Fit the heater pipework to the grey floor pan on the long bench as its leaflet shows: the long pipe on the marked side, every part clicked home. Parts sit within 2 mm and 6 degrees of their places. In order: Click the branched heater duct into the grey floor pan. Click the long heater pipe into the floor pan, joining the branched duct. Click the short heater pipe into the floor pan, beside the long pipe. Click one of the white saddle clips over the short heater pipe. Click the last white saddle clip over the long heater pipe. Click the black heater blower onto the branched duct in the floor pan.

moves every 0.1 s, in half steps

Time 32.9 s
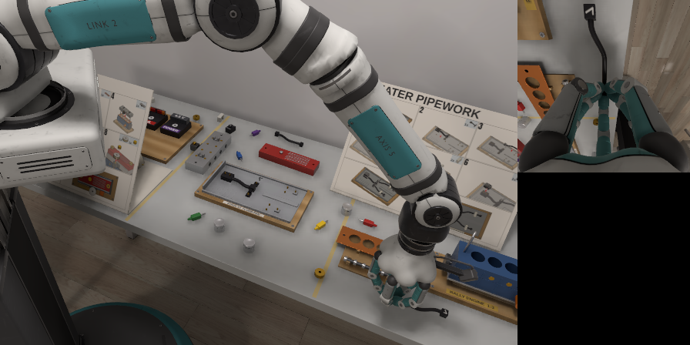C540 R570668371500600501402501480007t500489645i512498644m509509646r493510645l491496646e493538383

hold
R498498500
Ri487499493m483486486l517513486
R495496505500494500500t500506496i493496497m486491490r508489492l511511491
R491490514500484500500
R486484526498470500500m485490490l513511490
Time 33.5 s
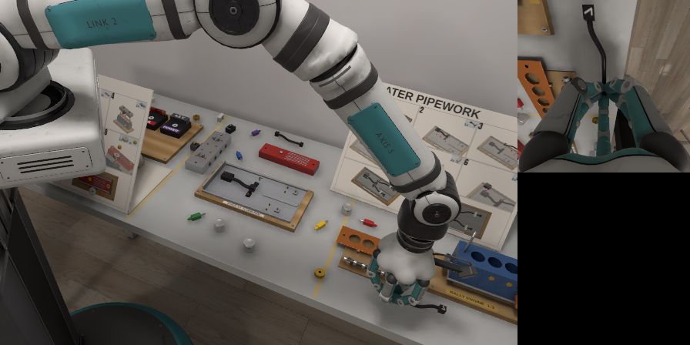C540 R570667372500600501403500475008t500489645i512497644m509509646r493510645l490496646e493537384

R478480538498456500500i493496497l513512490
R471474549500442500500
R470470557500432500500t500507496i492496497m484489489r509488491l514512489
R466470562500428500500t500509495i490497495m483488486r510486489l516513487
R466470564500426500500t500510494i488498494m481486485r511484488l518513486
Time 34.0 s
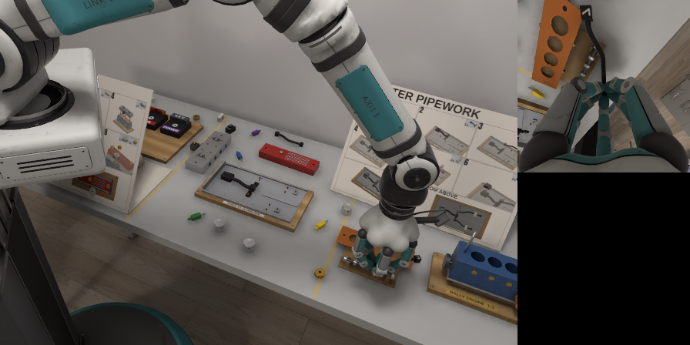C540 R563660385500600500431500428008t500489645i512497645m509509646r493510645l490496646e490526391

R464472564500426500500t500511494i487498493m481486484r512484487l518514485
R464478564502426502500m481487485
R464482564502426502500t500510494i488498494
R466484564500426500500
R464488566500426500500
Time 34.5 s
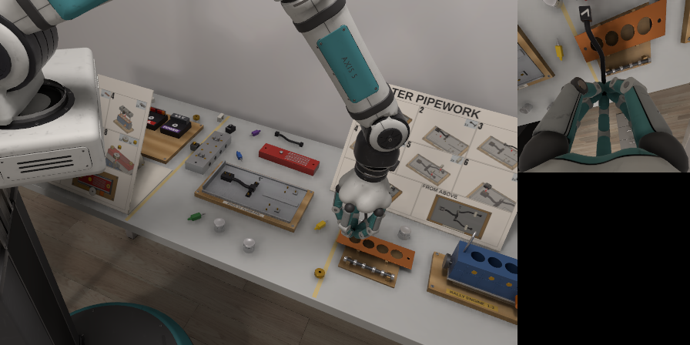C540 R554655403500600500493500400007t500489645i512497645m509509646r493510645l490497646e485516400

R464492566500426500500
R464496566500426500500
R464498566502426500500i489497494m480487484r511483486
R464500566502426502500
R464504566500426500500
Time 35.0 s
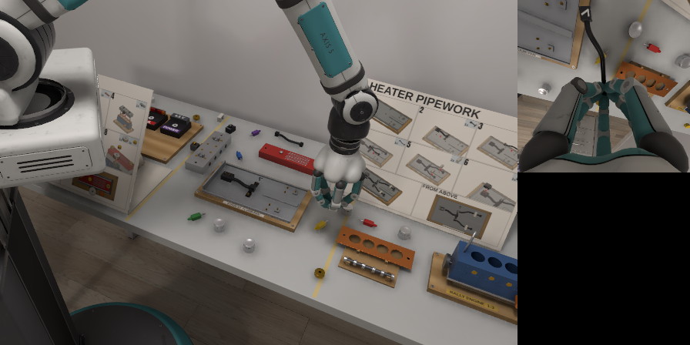C540 R544654421500600500558500419007t500489645i512497645m508509646r493510645l490497646e481512410

R464508566500426500500m479487484r511484487l517513486
R464512564500426500500
R466516564502426500500
R464520564502426500500i490496495l517514486
R465522558500430500500
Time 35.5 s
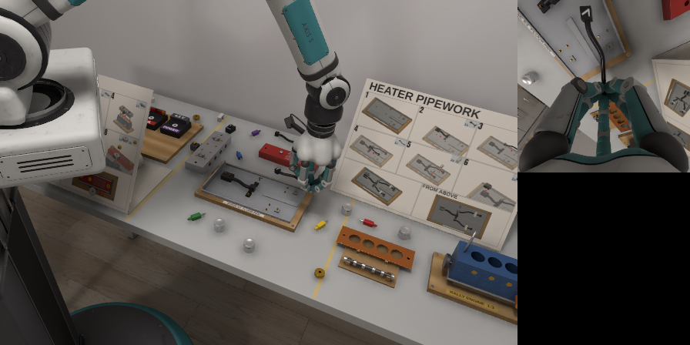C540 R535658439500600500597500475007t500489645i512497645m508509646r493510645l490497646e479512421

R470520553500436500500
R477518542502446500500
R484516527502460500500
R491516514502474502500t500505497i495495499m485491490r508488492l511513491
R494516507505488505500
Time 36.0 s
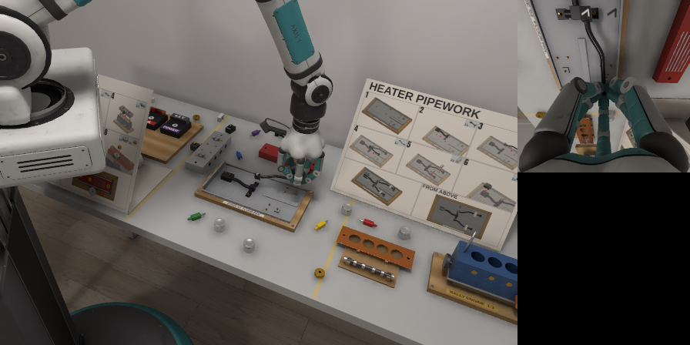C540 R530663449500600500598500518007t500489645i512497645m508509646r493510645l490497646e479516428

R497518503507498508500r509487490l513513489
R498518502507502508500i495496498l516513487
R498516500505502507500
R497516497503500507500r508487491l515512488
R498510498503500505500
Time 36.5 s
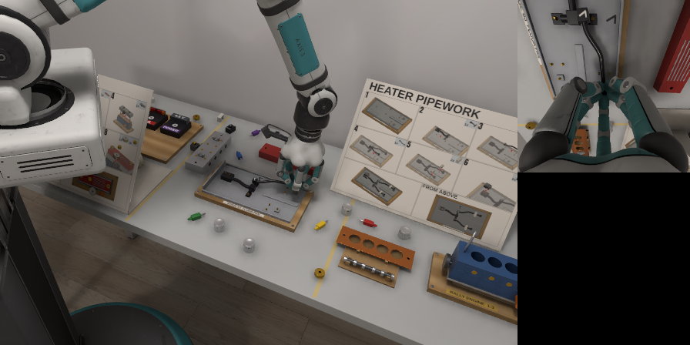C540 R529669451493600504598506520008t500488645i512496645m509509646r494510645l490497646e482521427

hold
hold
R498498498
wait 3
R501498496t499506497i496497498r507486491l516511488
hold
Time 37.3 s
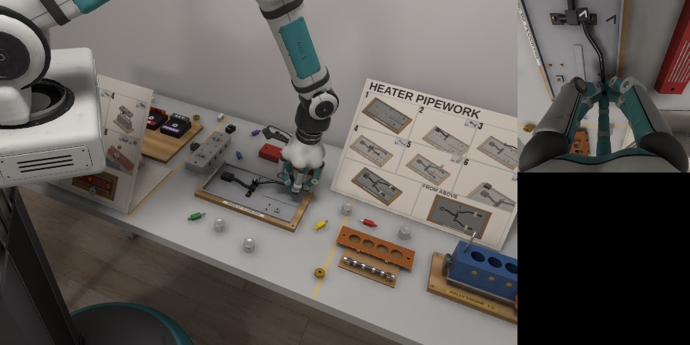C540 R529670451492600505598507520008t500488645i513496645m509509646r493509645l490497646e483522427

R499498496
hold
hold
Rt499507496i495498498m483491489r508486490l517511487
Rt499508496i494498498
Rt499508495i494498497m483490488r509485489
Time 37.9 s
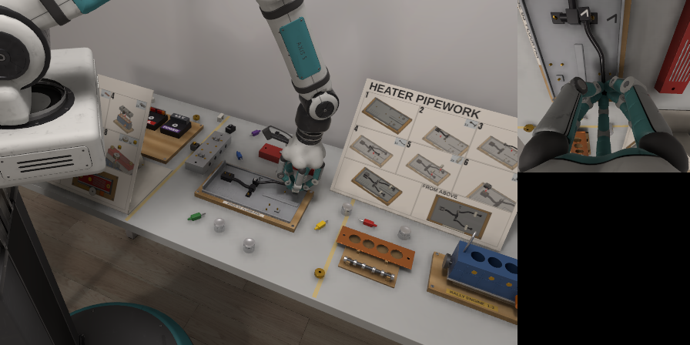C540 R529670451492600505598507520008t500488645i513496645m509509646r493509645l490497646e483521427

Rt499508495m482490488l517511486
Rt499508495i493498497r509484488l518511486
Rt499508495m481489487l517511487
Rt499509495i493499496r510483487l516511487
R500494498500504500500t499509495i492499496m481489486
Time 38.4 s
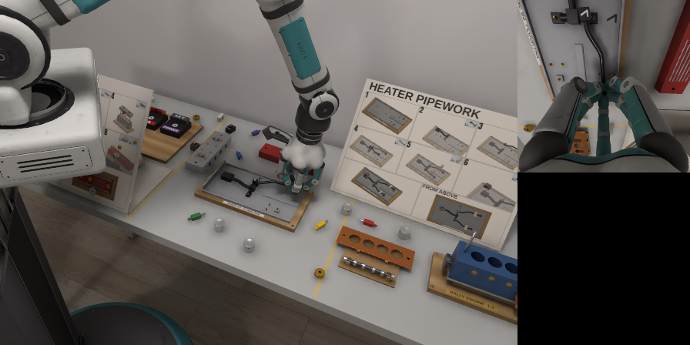C540 R529670451492600505598507520007t500489645i513496645m509509646r493509645l490497646e483521427

R502492498502510502500t499509495m480489486l517511487
R502492498503510503500t499509495m480488486l518512486
R501494496502506502500t499510495i491499496
Rt499510494m480488485r511482486
Rt499510494i491499495m479488485
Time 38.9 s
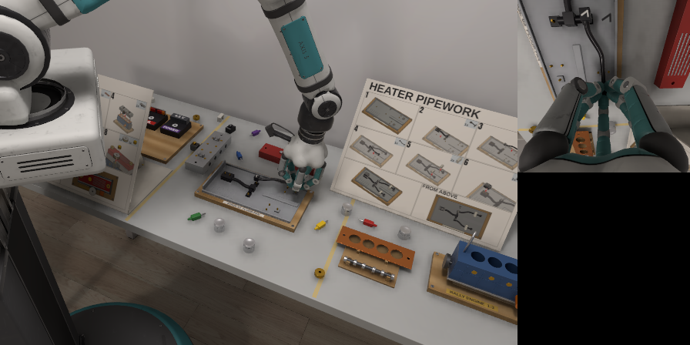C540 R530668450491599507599508514007t500489645i512496645m508509646r493509645l490497646e483521426

Rt499510494r510483487
hold
hold
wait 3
R498504500
R498510500502500500500
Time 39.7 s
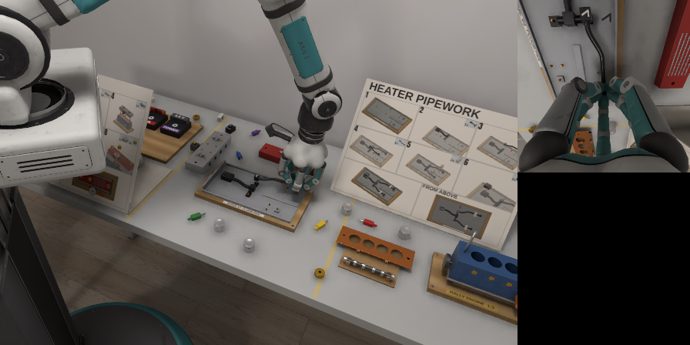C540 R530669451491599506599508514007t500489645i512496645m508509646r493509645l490497646e483521426

R498510500
R498506498
R498506498
R498506498t499510494i491499496
Rt499510494r510484488
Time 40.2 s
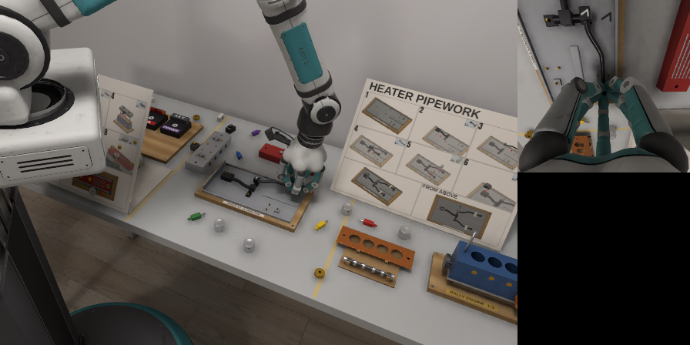C540 R530671451490599507599509514007t500489645i512496645m508509646r493509645l490497646e484523426

Rt499510494i492499496
Rt499509494m480487484r510483487
Rt499509495
Rt499507496i494499497m487488489r508487491l514509490
Rt500502499i498500499m494497497r503495497l505503497
Rt500499500i501500500m500501500r500501500l499500500
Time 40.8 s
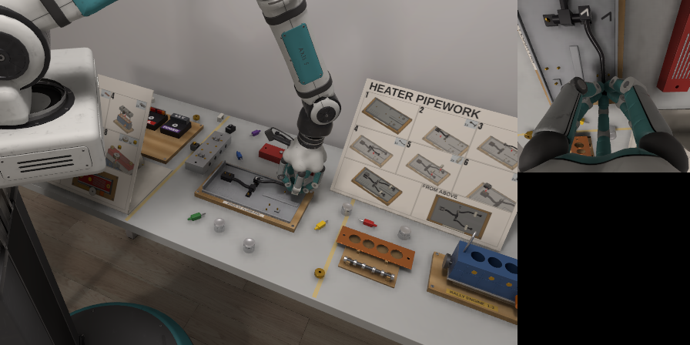C540 R530671451490599507599509514008t500489645i512496645m509509646r493510645l490496646e484524426

hold
Rt500499500i501499500r499500500
Rt500499500i501499500m500501499r499500499l499500499
Rt500497500i503499500m501502499r498501499l497499499
Rt500492501i508497501m503507500r495506500l491497500
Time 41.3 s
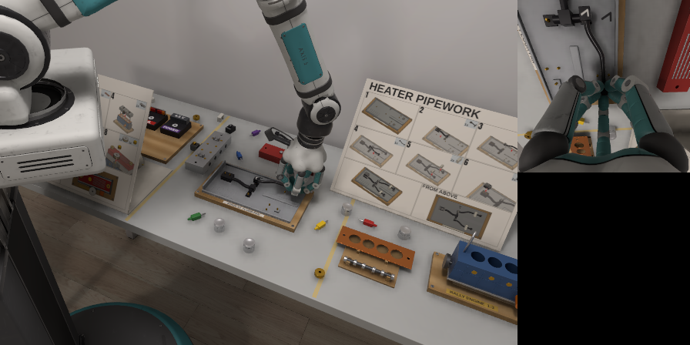C540 R530671451490599507599509515013t500487645i514496645m510511646r491512645l487496646e484524426

Rt500490501m503507500
Rt500494501i505498501m502505501r497505502l494498501
R498496498t500502501i500500501m499499501r500501502l501500501
R494482499498498498500t500507501i495502501m496495501r503497501l506502501
R483470503497496495500t500510500i491503500m494492500r505493500l509503500
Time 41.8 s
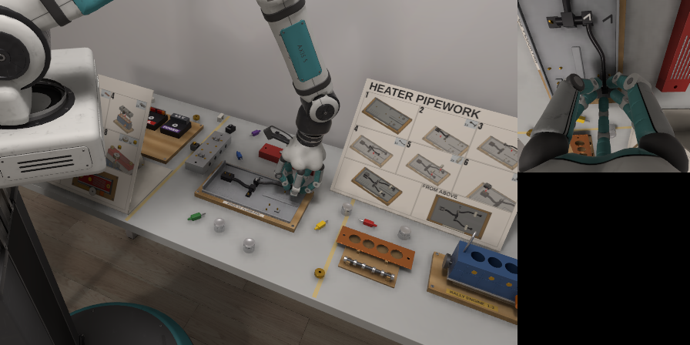C540 R529669451491599506599508515020t500483647i519494647m511514647r489516647l483494647e483522426

R454474513498496491500t500506500m496495500r504495500l506502500
R424490519496496491500t500505499i494502499m496495499r504495499l506502499
R411498522494496491500t500502499i498501499r502498499l503501499
R413500523493494492500t500506497i493502496m495493495r505493496l508503495
R429502518495496495500t500501500i497501500m499499500r502497500l502501500
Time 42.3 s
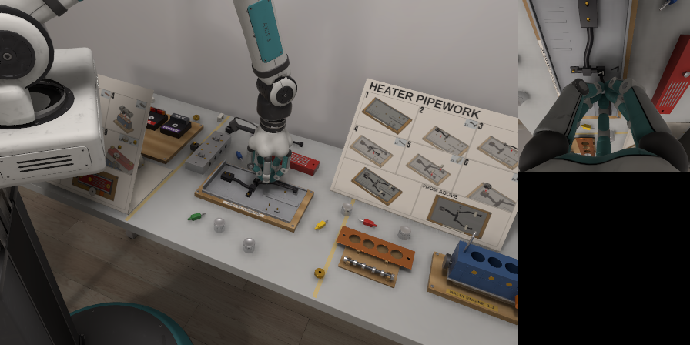C540 R510668457499600501598501520005t500490646i511496646m506508646r493509646l489497646e474513433

R450504512497498495500t500502499i497501499m498497498r502497498l504501498
R474502505t500502499i496501498m497496498r502497498l505501498
R492502498t500501500i499500500m499499500r501499500l501500500
R499508496t500503499i495502498m497496498r503496498l505502498
R498514498t500503498m497496497
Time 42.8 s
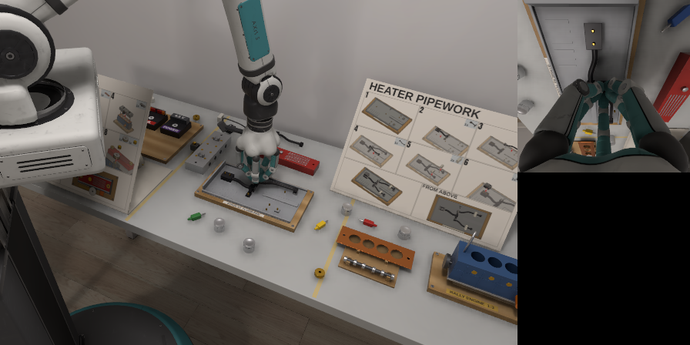C540 R505670458500600500598499520006t500489647i511496647m506508647r493509647l489497647e472512437

R498516500t500501500i498501500m500500499r501499500l501500500
R500516498r501499500l501500500
R498522498
R498530498m499499500
R497536497m499499500
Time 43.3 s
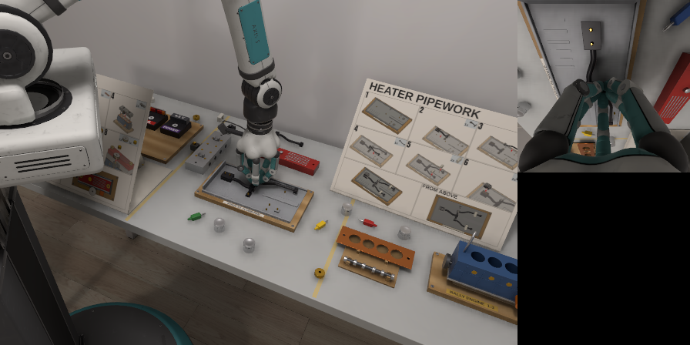C540 R505671458501600500598498520006t500488647i511495647m507509647r493508646l489495648e473514437

R497542497t500502499i498502499r502501501
hold
Rt500503499i498503499r502501502l502502499
Ri497503498l502502498
Rr503501502
Ri497504499
Rt500504499i497504499r503502503l502502499
R495538497t500504498i496504498
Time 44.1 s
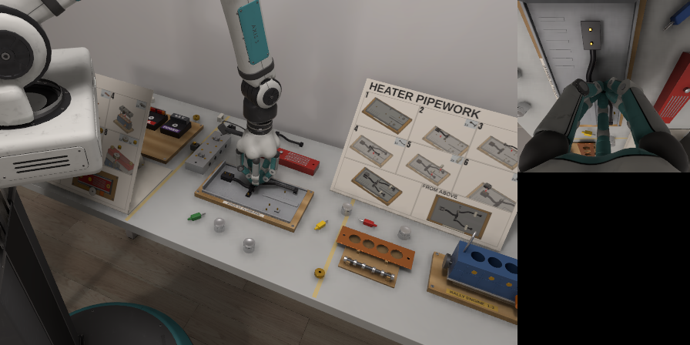C540 R505671458502600500598498520006t500488647i511495647m507509647r493507646l488495647e473514438

R495524497i496505498
R496504499t500502498i498504498m500501500r502505503l500501499
R500474502t500498498i501503498m502504500r499508503l497500499
R508444512t500493499i506500498m504506499r496512502l494498499
R526434540502504500500t500489501i510496500m505507499r493509499l491497500
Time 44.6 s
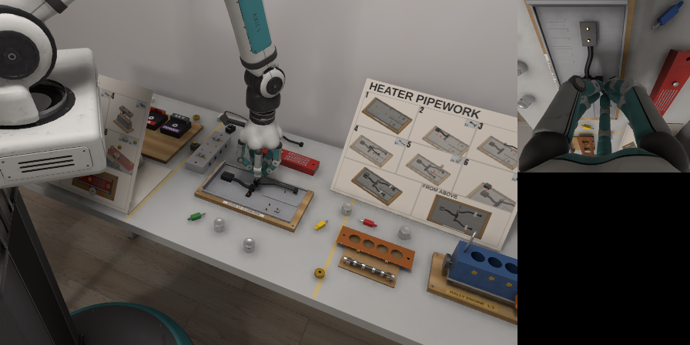C540 R507663460501600500598499520017t500484646i514497645m510514647r492516649l485495646e470510436

R546446571502510500500t500490501i510495501m505507500r493506498l491497500
R561466589502512502500r495502498
R564482593502512502500l497499500
R564496595502510500500m501501500
R562504593502510500500
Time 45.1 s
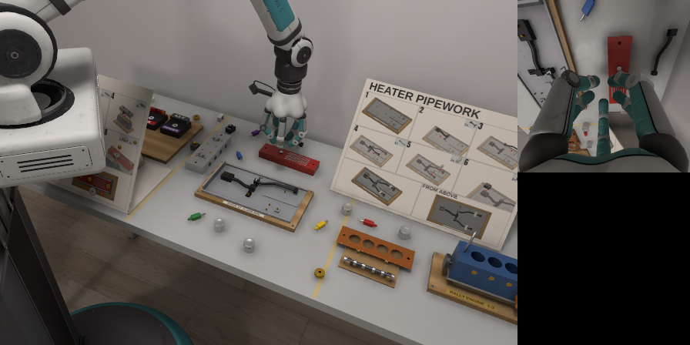C540 R524657485499600501600500509032t500476646i522493647m514520647r486519646l477493646e470516443

R559514588504512501500
R556522583504512501500
R549526570502508498500
R537524555502506498500
R525516536502506498500
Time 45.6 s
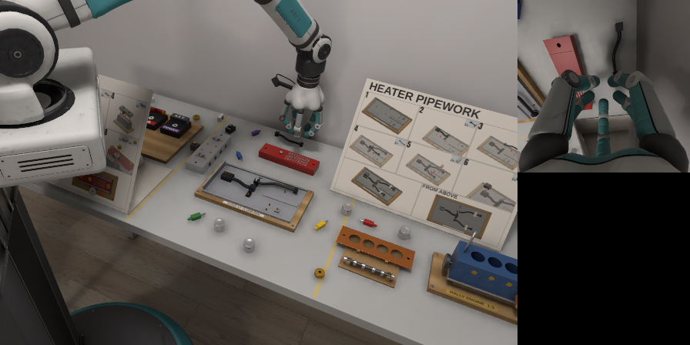C540 R537664504499600502600501501032t500476646i523493647m514520647r486519646l477493646e475536451

R516510522
R508504510
hold
hold
hold
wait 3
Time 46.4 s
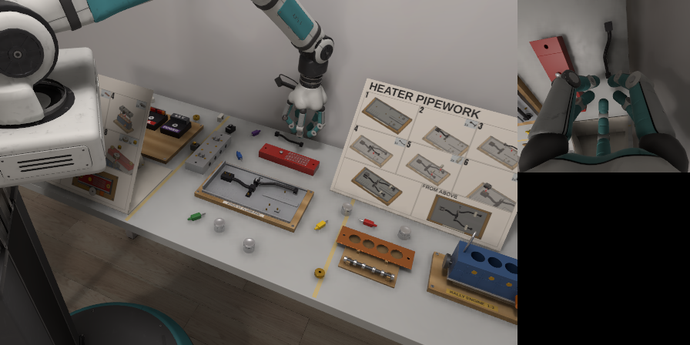C540 R538665506499600503600501500032t500476646i523493647m514520647r486519646l477493646e476541452

R498504502500496500500
R499512506500490498500
R498522510501486496500
R498530510501486496500
R498540508501490496500
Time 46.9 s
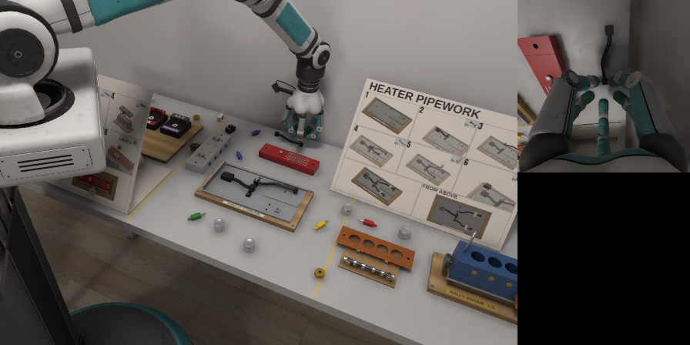C540 R538670509501600503600499508032t500476646i523493647m514520647r486519646l477493646e476545454

R500546502
R500538500
R498524498
R498510498
R498502498
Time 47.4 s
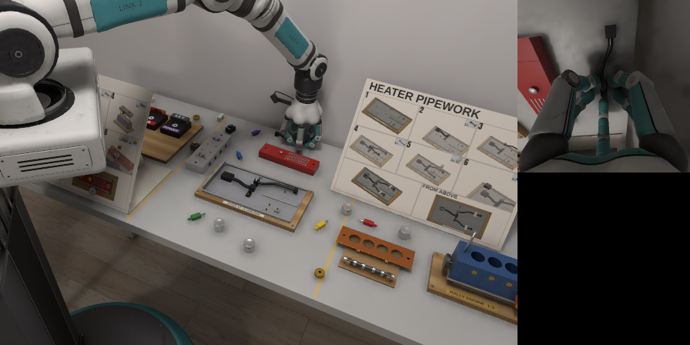C540 R538678509502600503599498510032t500476646i523493647m514520647r486519646l478493646e476552455

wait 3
Rt500499501
hold
Rl499500501
hold
hold
Rt500503500i497501500m498497500r502498500l503501500
Rt500505500i495501500m497495500r503496500l505501500
Rt500505500
